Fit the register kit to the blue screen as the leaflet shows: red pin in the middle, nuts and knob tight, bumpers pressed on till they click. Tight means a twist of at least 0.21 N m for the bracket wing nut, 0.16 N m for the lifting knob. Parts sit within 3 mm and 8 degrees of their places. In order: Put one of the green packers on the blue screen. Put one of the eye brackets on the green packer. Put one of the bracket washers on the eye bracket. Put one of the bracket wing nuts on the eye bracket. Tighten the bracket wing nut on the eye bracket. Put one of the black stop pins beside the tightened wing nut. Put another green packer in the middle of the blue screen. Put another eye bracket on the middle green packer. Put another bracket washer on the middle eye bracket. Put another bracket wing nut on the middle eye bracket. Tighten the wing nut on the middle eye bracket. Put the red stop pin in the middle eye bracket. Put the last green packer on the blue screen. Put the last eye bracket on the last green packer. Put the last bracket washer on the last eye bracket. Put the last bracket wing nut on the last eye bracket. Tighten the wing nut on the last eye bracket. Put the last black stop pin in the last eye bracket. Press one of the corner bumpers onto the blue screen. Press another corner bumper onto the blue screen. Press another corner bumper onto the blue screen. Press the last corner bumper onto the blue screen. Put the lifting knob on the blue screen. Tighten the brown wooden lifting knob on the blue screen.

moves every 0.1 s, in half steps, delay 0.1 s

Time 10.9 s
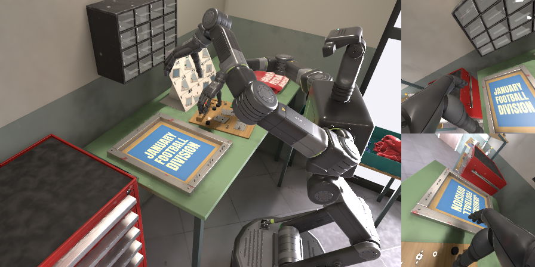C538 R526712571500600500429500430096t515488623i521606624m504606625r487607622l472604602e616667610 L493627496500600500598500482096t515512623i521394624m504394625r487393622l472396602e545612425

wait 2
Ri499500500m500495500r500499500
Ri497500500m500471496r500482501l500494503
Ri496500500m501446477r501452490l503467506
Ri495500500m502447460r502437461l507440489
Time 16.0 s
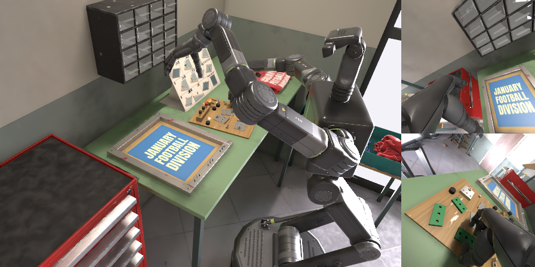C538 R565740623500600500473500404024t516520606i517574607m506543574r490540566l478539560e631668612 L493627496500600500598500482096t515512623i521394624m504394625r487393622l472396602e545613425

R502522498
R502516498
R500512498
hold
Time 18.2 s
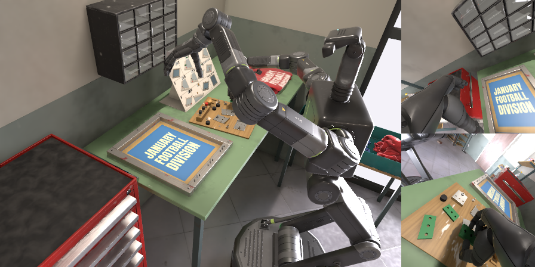C538 R562729616500600501465500406014t517526606i517566608m506543570r490540562l479539556e636663613 L493627496500600500598500482096t515512623i521394624m504394625r487393622l472396602e545613425

R449492354498550500500m500500497r500500497l500500498
R447496353498552502500
R448500358500550502500m500500497r500501498l500501498
R450500358500548502500e464518499
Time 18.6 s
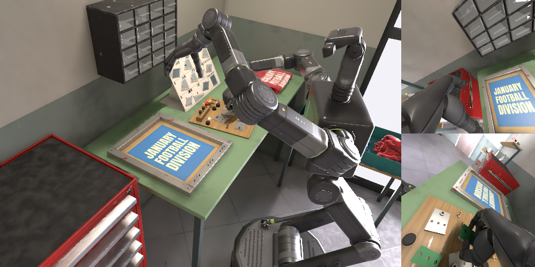C538 R553726590501600501437501422014t517526607i517566608m506544566r491540559l479539554e640661613 L493627496500600500598500482096t515512623i521394624m504394625r487393622l472396602e545613425

R452498360500546502500e447524498
R451496362498546502500i502491496m500501498r499501499l500501499
R450498358498548502500
R450498360500550500500
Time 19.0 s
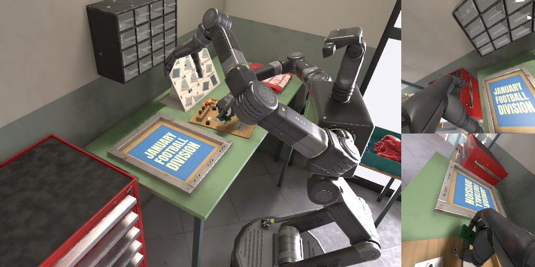C538 R543727563501600501417501445014t517526607i517566608m506544564r490541558l479540552e630665612 L493627496500600500598500482096t515512623i521394624m504394625r487393622l472396602e545613425

R448496358500552502500r500501499l500501499
R445494355500552502500
R445496353500552502500
R445496353502552500500r500502499
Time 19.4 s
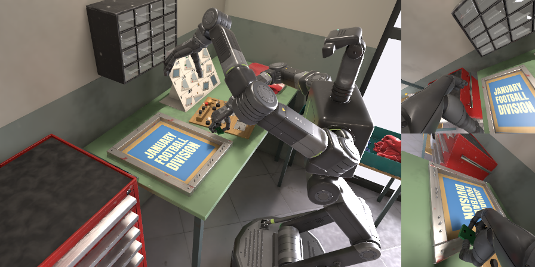C538 R533727537501600500403501474015t517526607i518566608m506545563r490542556l478542551e607679604 L493627496500600500598500482096t515512623i521394624m504394625r487393622l472396602e545613425

R447498353502552500500e354556358
R447498353502552500500e368540342
R447500351502552500500e385528327
R451498356502550500500e406518323
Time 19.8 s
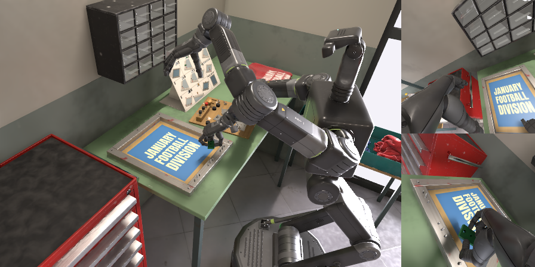C538 R522727509501600500400501508015t517526607i518566608m506545563r490543556l478542551e579690578 L493627496500600500598500482096t515512623i521394624m504394625r487393622l472396602e545612425

R453498363502548500500e428508325
R459500378502544502500e450498339
R466506404500534502500e468486373
R475514428500524502500e477474410
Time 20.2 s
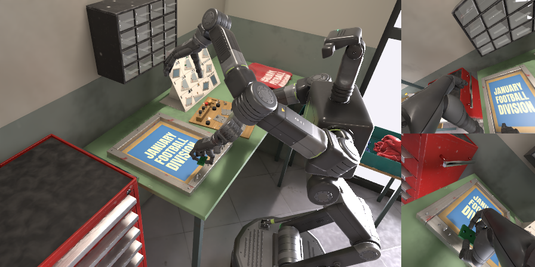C538 R513727482501600500408500539015t517526607i518566608m506545563r490543556l478542551e564692545 L493627496500600500598500482096t515512623i521394624m504394625r487393622l472396602e545613425

R486522459500514500500e483472450
R494524480500508500500e488478475
R499518496e495490495
Re498496500
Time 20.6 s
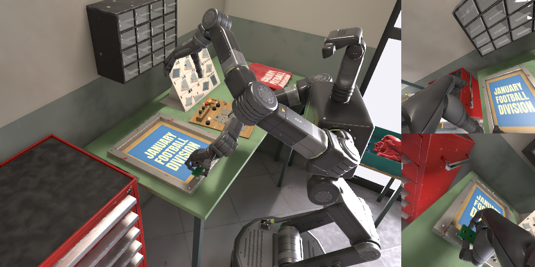C538 R509731472501600501413500550015t517526607i518566608m506545563r490543556l478542551e561688533 L493627496500600500598500482096t515512623i521394624m504394625r487393622l472396602e545613425

hold
hold
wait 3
R503498505
hold
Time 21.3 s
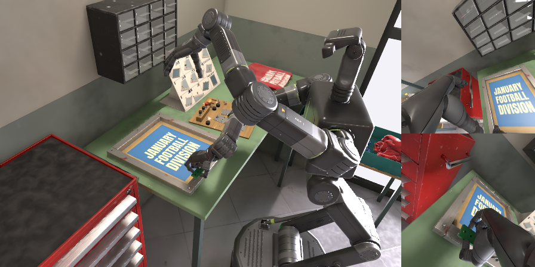C538 R509732472501600500413500550015t517526607i518566608m506545563r490543556l478542551e560687533 L493627496500600500598500482096t515512623i521394624m504394625r487393622l472396602e545613425

Rt502508497m500501500
hold
hold
hold
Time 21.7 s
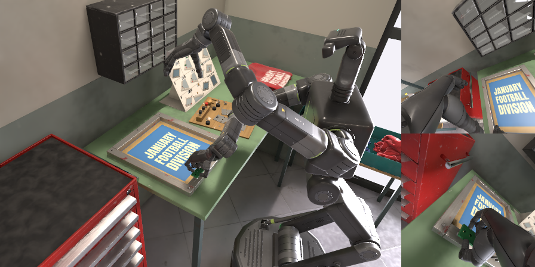C538 R509732472501600500413500550015t518526607i518566608m506545563r490543556l478542551e560687533 L493627496500600500598500482096t515512623i521394624m504394625r487393622l472396602e545613425

hold
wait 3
R500500500500496502500
R500502500500492502500e496488511
R500506502500490500500e493484513
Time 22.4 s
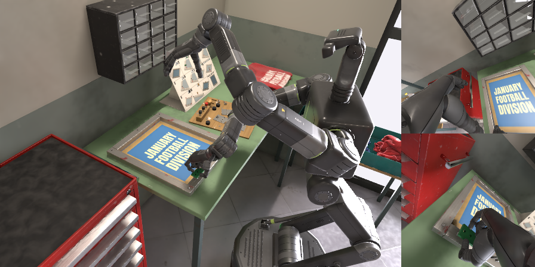C538 R509732472500600500413500550015t519526607i518566608m506545563r490543556l478542551e560687533 L493627496500600500598500482096t515512623i521394624m504394625r487393622l472396602e545613425

R500508502500492500500t499508497i501492497e494484509
R500508502e499494504
R502508500e500498502
R502506500
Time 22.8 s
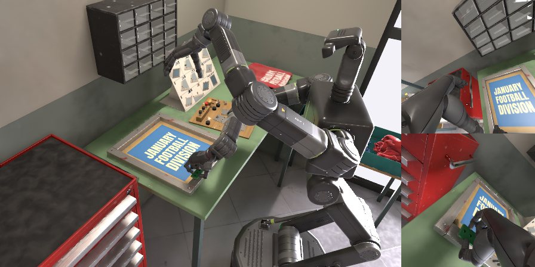C538 R509734472500600500411500545015t518526607i518566608m506545563r490543556l478542551e560685535 L493627496500600500598500482096t515512623i521394624m504394625r487393622l472396602e545612425

R502506500
hold
hold
hold
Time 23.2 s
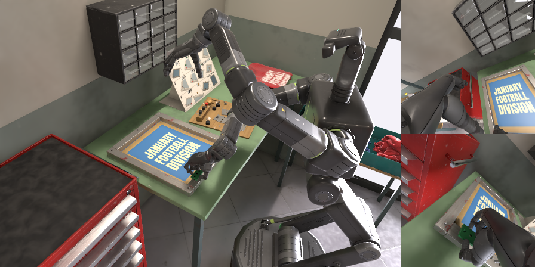C538 R509735472500600500411500545015t518526607i518566608m506545563r490543556l478542551e560685535 L493627496500600500598500482096t515512623i521394624m504394625r487393622l472396602e545613425

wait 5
R502508500500502500500
R502518500
R502524500500504500500
R502520500
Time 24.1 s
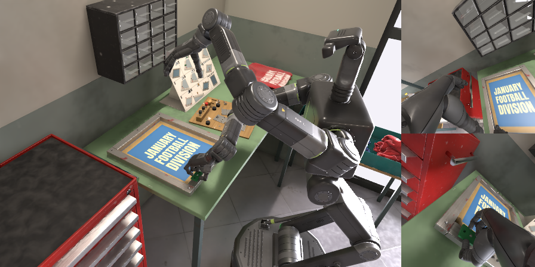C538 R509737472500600500411500546015t518526607i518566608m506545563r490543556l478542551e560686535 L493627496500600500598500482096t515512623i521394624m504394625r487393622l472396602e545613425

R502516500
R502514500500502500500
hold
hold
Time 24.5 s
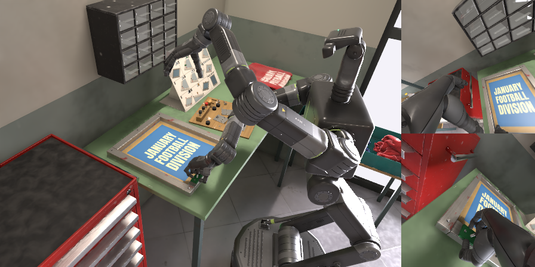C538 R509740472500600500412500548015t518526607i518566608m506545563r490543556l478542551e561688534 L493627496500600500598500482096t515512623i521394624m504394625r487393622l472396602e545613425

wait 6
Rt500506498i501493498
Rt500502499i500497499
Rt500499500i500501500
hold
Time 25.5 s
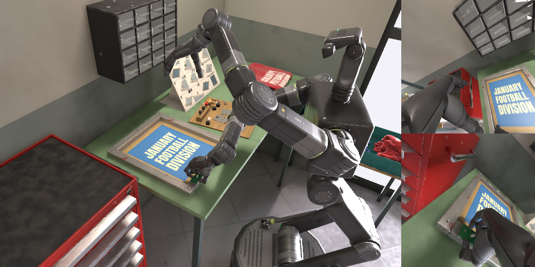C538 R509740472500600500412500548015t518526607i518566608m506545563r490543556l478542551e561688534 L493627496500600500598500482096t515512623i521394624m504394625r487393622l472396602e545613425

Rt500498500i500502500
Rt500497500i500502500
Rt499494500i499506500m500500501r500499501l500500501
Ri499506500m500499505r500498504l501498503
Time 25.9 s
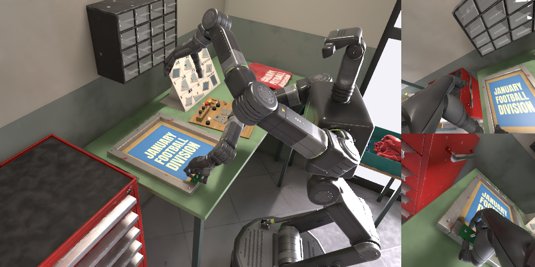C538 R509740472500600500412500548018t518524607i518568607m506545563r490543556l478542551e561688534 L493627496500600500598500482096t515512623i521394624m504394625r487393622l472396602e545613425

Rt499496500m500498507l501497504
Rt499500500i500501500m500497506r500498506l500499503
Rt500502500m500500505r500500504l500499502
R502498502m500500505r500500504l500500502
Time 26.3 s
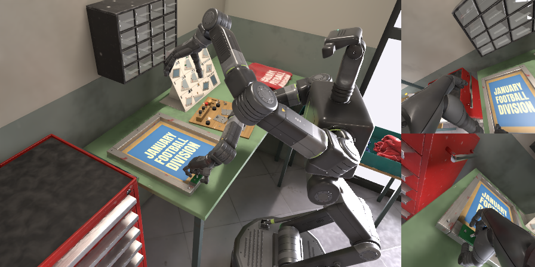C538 R509740472500600500412500548025t516519607i517574607m506543567r490541560l479540555e561688534 L493627496500600500598500482096t515512623i521394624m504394625r487393622l472396602e545613425

R502494502m500500506r500500503
R500490502m500501506l500500502
R500484500m500501507r500500502
R502472500m500502507r500500501l500500502
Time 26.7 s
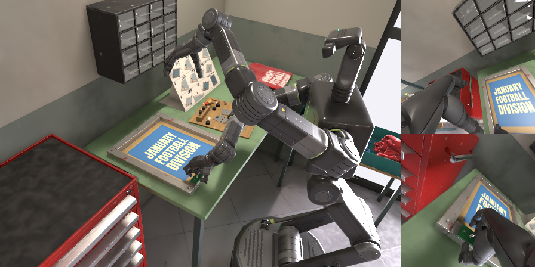C538 R509739472500600500412500548022t517521607i517573607m506543572r490541565l478539557e561688534 L493627496500600500598500482096t515512623i521394624m504394625r487393622l472396602e545613425

R502460498m500500501e489470504
R502454500m500500498e484456507
R502454500l501500501e485458505
R502456500m500500498e489468504
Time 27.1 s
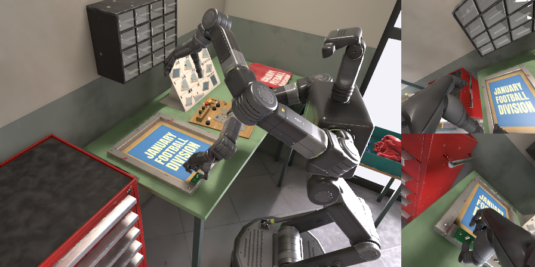C538 R508733472500600500412500548023t517521607i517573607m506544576r490541566l478539559e559683534 L493627496500600500598500482096t515512623i521394624m504394625r487393622l472396602e545612425

R502458500e491468504
R502468500e493474503
hold
hold
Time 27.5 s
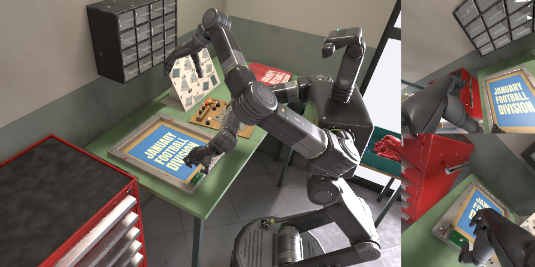C538 R508726472500600500412500548023t517521607i517573607m506544574r490541566l479539559e557677535 L493627496500600500598500482096t515512623i521394624m504394625r487393622l472396602e545612425

hold
Ri500500502
Rt501496507i500506509m499500509
Rt501485515i501518516m499509530
Rt502474516i502524515m499536547
Rt498472509i505521507m501558539
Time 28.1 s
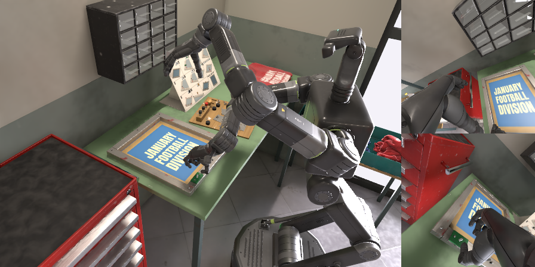C538 R509726472500600500412500548031t518516614i517581618m505544586r490541566l479539559e557676535 L493627496500600500598500482096t515512623i521394624m504394625r487393622l472396602e545613425

Rt498481502i506513501m501553520
Rt497492499m501528503
Rt499497499i503504499m500511499
Ri501501500m500504500
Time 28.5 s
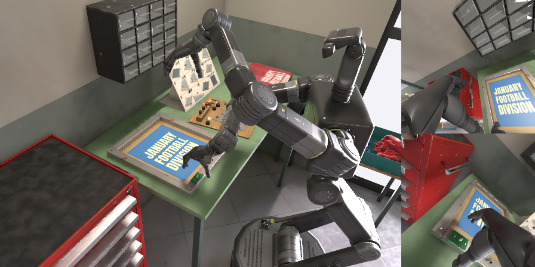C538 R509726472500600500412500548096t516489623i523605625m506602625r490541566l479539559e557676535 L493627496500600500598500482096t515512623i521394624m504394625r487393622l472396602e545613425

hold
R503496505t500508501i500494501m500496500
R512492521498506500500t500513502i500488501m500490500
R524486543498514498500t500517501i500486501m500488500
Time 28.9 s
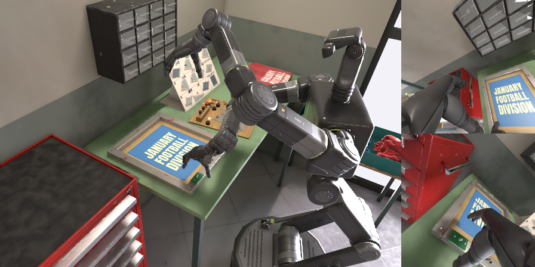C538 R509725473500600500412500548096t515492624i524602625m506603625r490541566l479539559e557676535 L493627496500600500598500482096t515512623i521394624m504394625r487393622l472396602e545613425

R540486577496528497500t500514500i500488500m500488500e507500560
R555490602497536495500t500512500i500488500m500488500e506476583
R565494625497544495500t499512500i500489500m500488500e509448602
R570496632497546495500t499515500i500488500m500488500e514428605
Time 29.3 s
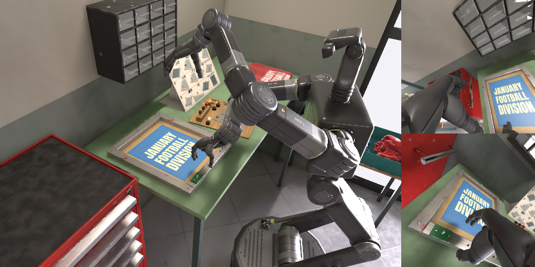C538 R517724487502600498422503563062t515510624i524585626m506588625r490541566l479539559e558676546 L493627496500600500598500482096t515512623i521394624m504394625r487393622l472396602e545613425

R573498636495548493500t500512500i500488500m500488500e524418607
R575498637495548493500t500510500i500488500m500488500e535412605
R573498636495550493500t500509500i500487500m500488500e546428601
R575498639495550495500t500508500i500494500m500488500e564458610
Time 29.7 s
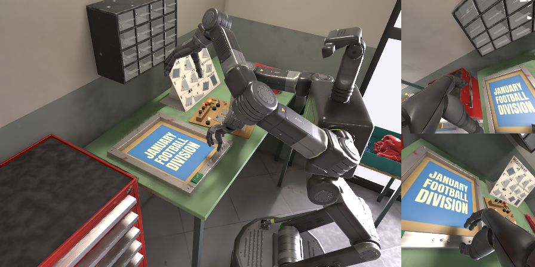C538 R530723513503600493445507583033t515524624i524570626m506573625r490541566l479539559e562661566 L493627496500600500598500482096t515512623i521394624m504394625r487393622l472396602e545613425

R575500637493550495500t500503500i500494500m500495500e579490609
R575498637493550495500i500498500m500498500e593498610
R574498635494548497500t501505499i499494499m500498499e604498604
R576498635494548497500t500501500i500499500m500498500e619500599
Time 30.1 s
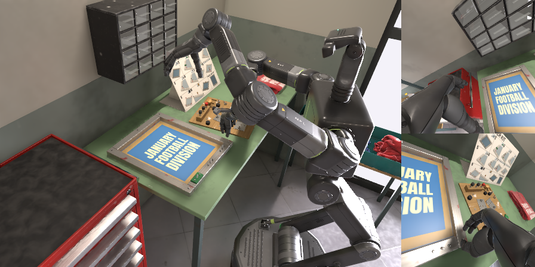C538 R544723539503599487475513596021t515529624i524563626m506565625r490541566l479539559e576656587 L493627496500600500598500482096t515512623i521394624m504394625r487393622l472396602e545612425

R574498633494548499500t500504499i500498499m500497499e630498588
R574498631494548499500t500499500i500502500m500499500e638498576
R574500631494548499500e645500563
R570498624494546499500e641498548
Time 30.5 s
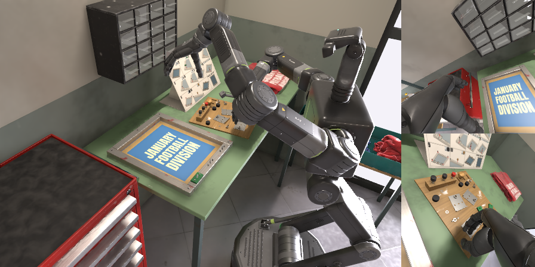C538 R558724565498598483507517598016t515532624i523562625m506563625r490541566l479539559e601656605 L493627496500600500598500482096t515512623i521394624m504394625r487393622l472396602e545613425

R561506606496538499500e622500532
R549514583498530502500e593504516
R531526551500520502500e557504509
R517532528500512500500
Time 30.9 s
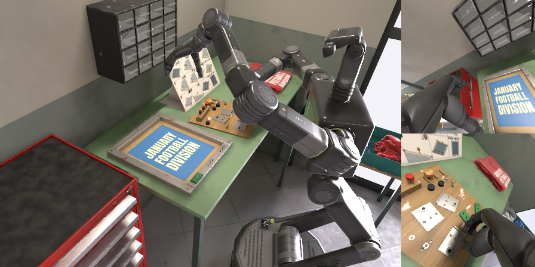C538 R569726584493598480530521593017t515531624i523563625m506563625r490541566l479539559e625656612 L493627496500600500598500482096t515512623i521394624m504394625r487393622l472396602e545613425

R506524511
R502510502
hold
hold
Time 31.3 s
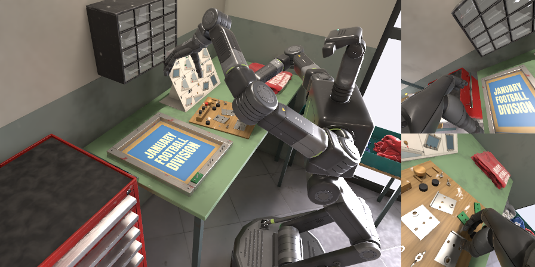C538 R570730587493598480533521592017t515531624i523563625m506563625r490541566l479539559e628657613 L493627496500600500598500482096t515512623i521394624m504394625r487393622l472396602e545613425

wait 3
R501496494
R499496494
hold
hold
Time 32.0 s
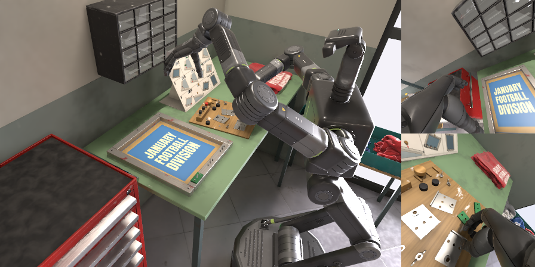C538 R570730586493598481533521592017t515531624i523563625m506563625r490541566l479539559e628657613 L493627496500600500598500482096t515512623i521394624m504394625r487393622l472396602e545613425

hold
R502498498
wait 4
R502518498
R502538500
R504544501
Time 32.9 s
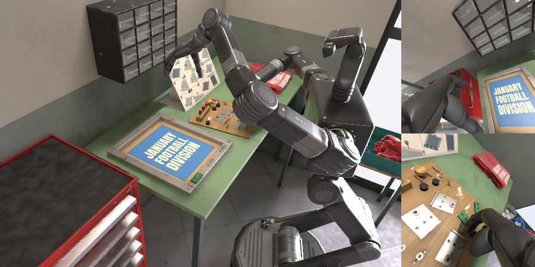C538 R570731586493598481533521592017t515531624i523563625m506563625r490541566l479539559e627657613 L493627496500600500598500482096t515512623i521394624m504394625r487393622l472396602e545613425

R502536500
R502524498
R500518498
R500510498
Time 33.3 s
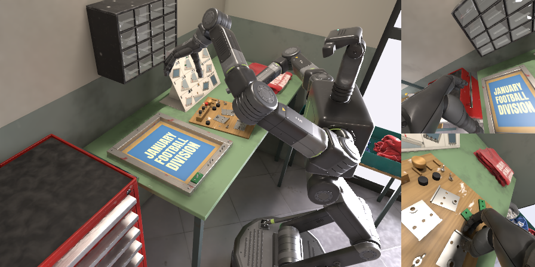C538 R570739586493598480533521592017t515531624i523563625m506563625r490541566l479539559e626659612 L493627496500600500598500482096t515512623i521394624m504394625r487393622l472396602e545613425

R500506498
hold
Ri501501501
hold
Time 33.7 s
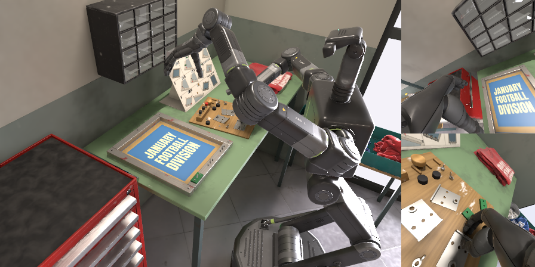C538 R570740587493598481533520592017t515531624i523562625m506563625r490541566l479539559e625659612 L493627496500600500598500482096t515512623i521394624m504394625r487393622l472396602e545613425

Ri501502501
hold
Rt500504500i500497500m500496500
hold
Ri500496500m500496500
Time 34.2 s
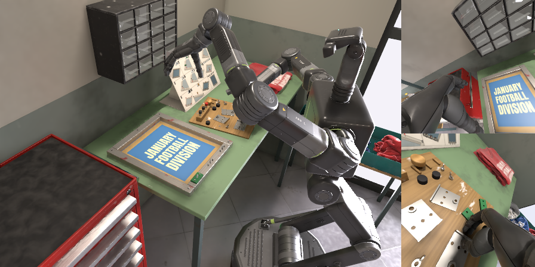C538 R570740587493598481533520592013t515532624i523560625m506561625r490541566l479539559e625659612 L493627496500600500598500482096t515512623i521394624m504394625r487393622l472396602e545613425

Rt500503500i500497500m500496500
Rt500503500i500497500m500496500
Rt500503500i500497500m500496500
Rt500504500i500497501m500496500
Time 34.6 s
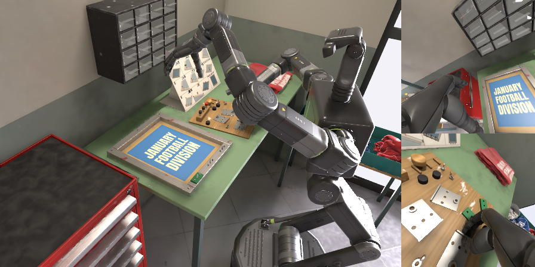C538 R570740587493598481533520592004t515536624i523555625m506556625r490541566l479539559e625660612 L493627496500600500598500482096t515512623i521394624m504394625r487393622l472396602e545613425

Ri500499501m500496500
Rt500501500i500501500m501500500
Rt500506498i500500499m500499499
Rt501510496i499497498m500497497r500500497l500500497
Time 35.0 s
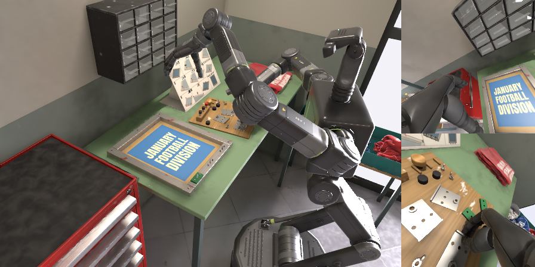C538 R570740587493598481533520592003t515536625i523554625m506554625r490541566l479539559e625659612 L493627496500600500598500482096t515512623i521394624m504394625r487393622l472396602e545613425

Rt501513495i499495498m499495497
hold
R502496498i499495498m499495498r500500497l501501498
R501472496l501501498
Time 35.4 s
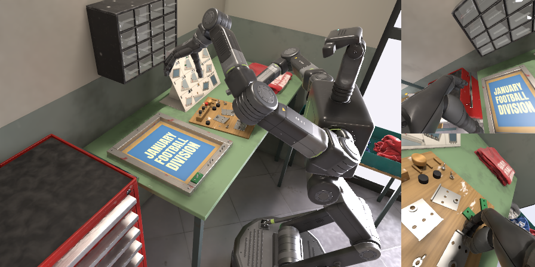C538 R570740586493598481533521592000t515538624i523554625m506554625r490541563l479539556e625660612 L493627496500600500598500482096t515512623i521394624m504394625r487393622l472396602e545613425

R498442491500498500500r500500497l500501498
R483410474500492500500m500495498r500500497l500500498
R468402453500484500500
R442422421500470500500r499501497l500501498e423476487
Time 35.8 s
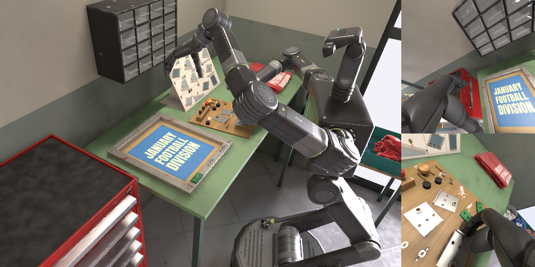C538 R568729584493598480530521593000t515538624i523554625m506553625r491541559l479540554e626658612 L493627496500600500598500482096t515512623i521394624m504394625r487393622l472396602e545613425

R423458395500460500500
R408484378500454500500
R406496374500452500500r500501499l500501499
R408498376500452500500e372500434
